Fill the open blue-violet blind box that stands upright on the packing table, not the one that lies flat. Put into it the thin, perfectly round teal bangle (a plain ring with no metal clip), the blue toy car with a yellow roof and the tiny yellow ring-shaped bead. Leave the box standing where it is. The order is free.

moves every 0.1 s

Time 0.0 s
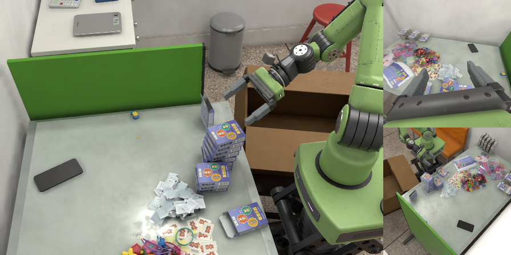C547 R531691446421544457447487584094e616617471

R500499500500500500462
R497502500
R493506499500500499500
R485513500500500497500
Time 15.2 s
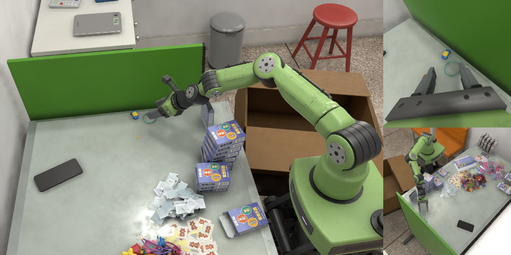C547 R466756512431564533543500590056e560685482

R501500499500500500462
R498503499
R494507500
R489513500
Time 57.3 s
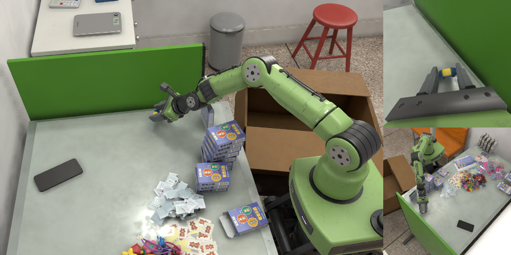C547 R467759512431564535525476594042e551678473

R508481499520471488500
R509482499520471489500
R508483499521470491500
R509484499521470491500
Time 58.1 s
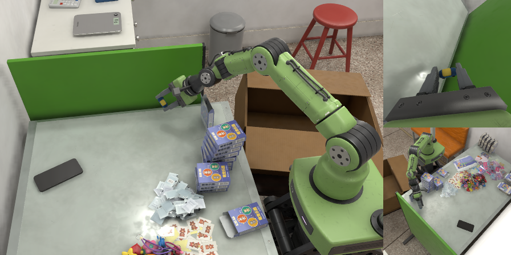C547 R474747512427567515447431550042e556666474

R515485499522470495500
R516485499522470495500
R518485499522471495500
R519484499523471496500
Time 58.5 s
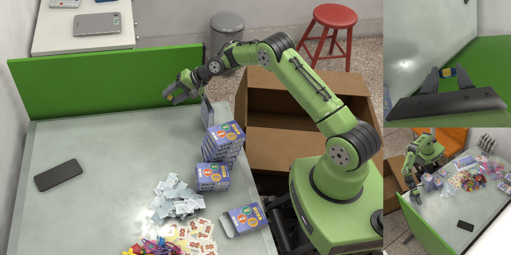C547 R482740512428569504431428491042e559662474

R520485498523470497500
R522485499522470498500
R523486499522470498500
R524486499523470498500
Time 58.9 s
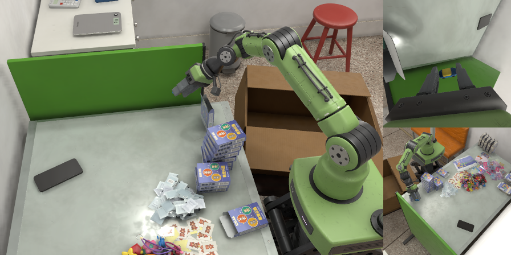C547 R491734512430571496445442440042e563658475

R524487498522470499500e505495501
R526489498521470500500
R527492499521470500500
R528494499522470500500
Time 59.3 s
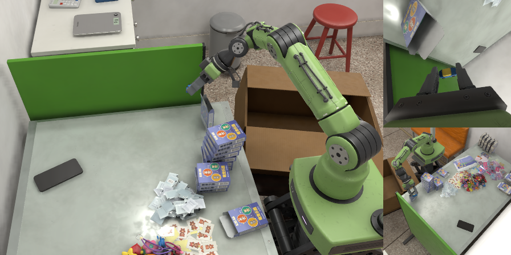C547 R502731512433574489480468407042e566656476

R529497498521470501500
R529500498519471500500
R527504499516475500500e513501508
R523506499512480500500e514500508
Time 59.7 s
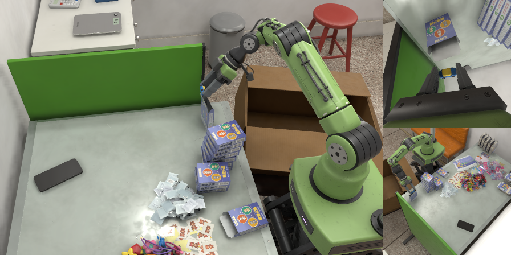C547 R514732511438577483519494402042e570656478

R517505499508486500500e510501506
R511502498505491500500
hold
R502499499
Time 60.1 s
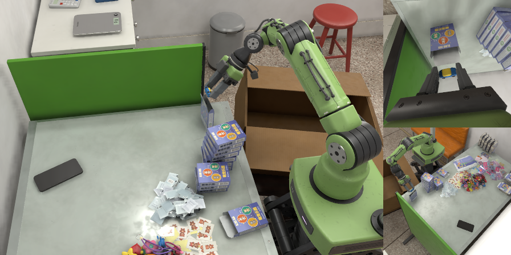C547 R517733511440578481530500404042e572656480

hold
hold
R500503499
R500509499500499500500
R499515499
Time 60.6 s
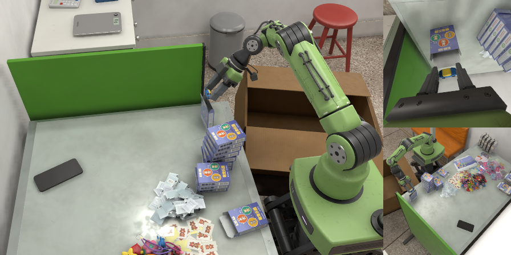C547 R517735511440578481530500405042e572658480

R499518499
R500517499
R501514499501500500500
R501509499
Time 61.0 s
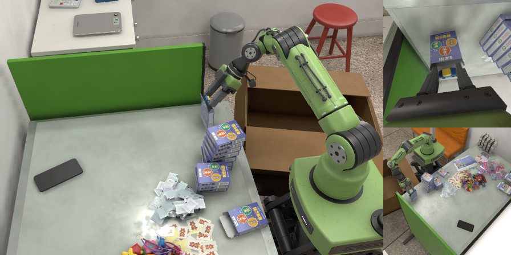C547 R517744511440578481531500405042e571662482

R500505499500500500510
R501501499500500500508
R501499499
hold
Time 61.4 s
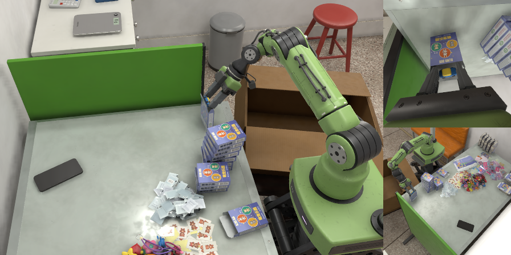C547 R517745511440578481530500405049e570663482

hold
hold
hold
hold
hold
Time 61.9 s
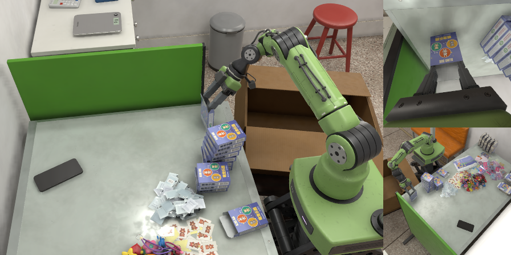C547 R517745511440578481530500405050e570663482

R502494500
R505488500
R510479501500500501500
R515472501500502502500
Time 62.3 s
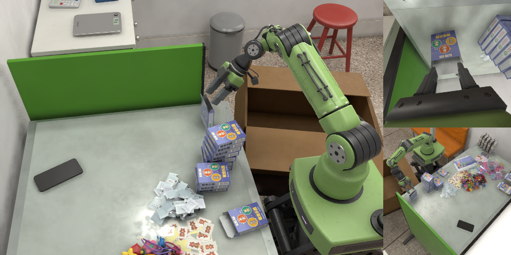C547 R519738512439577481530500405050e572660482

R521466500499504504500e521474495
R525465498498505505540e526472495
R524470498499505505540e525476495
R520476498499504505540e521481495
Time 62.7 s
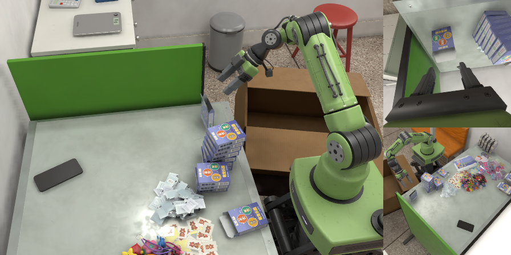C547 R529725512433572485523501403066e581649479

R514484498499503503535e516488497
R508490498499502502500e511492498
R504496498
hold
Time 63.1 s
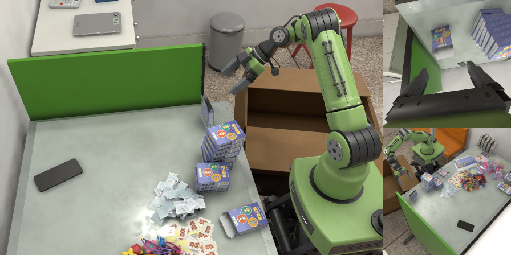C547 R532722511431570485520500402094e586645478

hold
hold
hold
hold
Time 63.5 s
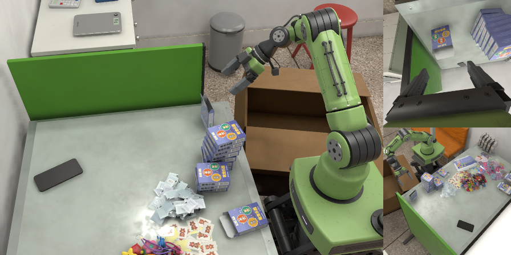C547 R532722511431571485521500402094e586645478

hold
hold
hold
hold
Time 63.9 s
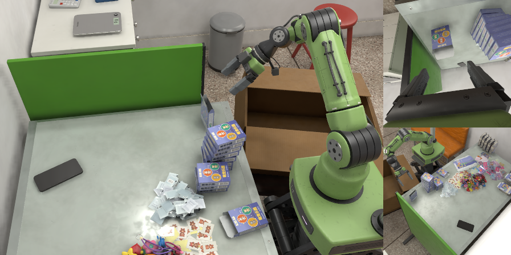C547 R532722511431571485521500402094e586645478

done
